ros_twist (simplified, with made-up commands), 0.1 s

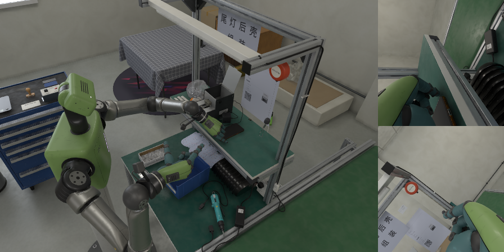R 468 -264 708, 22 97 3, 97 -23 5, 72, tips 15 -12 123, 16 105 124, 6 44 74, -10 40 66, -21 39 59. L 677 149 354, 55 30 -78, -47 88 0, 62, tips 14 7 124, 14 -97 126, 6 -44 75, -10 -40 66, -22 -39 60. Camera 440 -889 1329, 5 76 -65, 100 -7 0

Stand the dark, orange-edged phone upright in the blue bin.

right_twist: {linear: {x: 0.000, y: 0.000, z: 0.000}, angular: {x: 0.00, y: 0.00, z: 0.00}}
right_gripper: {position: 0.072}
right_thumb: {thumb_x: 0.000, thumb_y: 0.000, thumb_z: 0.000}
right_index: {index_x: 0.000, index_y: 0.000, index_z: 0.000}
right_middle: {middle_x: 0.000, middle_y: 0.000, middle_z: 0.000}
right_ring: {ring_x: 0.000, ring_y: 0.000, ring_z: 0.000}
right_little: {little_x: 0.000, little_y: 0.000, little_z: 0.000}
left_twist: {linear: {x: 0.001, y: 0.004, z: 0.005}, angular: {x: 0.00, y: 0.00, z: 0.00}}
left_gripper: {position: 0.045}
left_thumb: {thumb_x: 0.000, thumb_y: -0.070, thumb_z: 0.005}
left_index: {index_x: 0.000, index_y: 0.069, index_z: 0.012}
left_middle: {middle_x: 0.000, middle_y: 0.000, middle_z: -0.010}
left_ring: {ring_x: 0.000, ring_y: 0.000, ring_z: -0.010}
left_little: {little_x: 0.004, little_y: 0.000, little_z: -0.010}
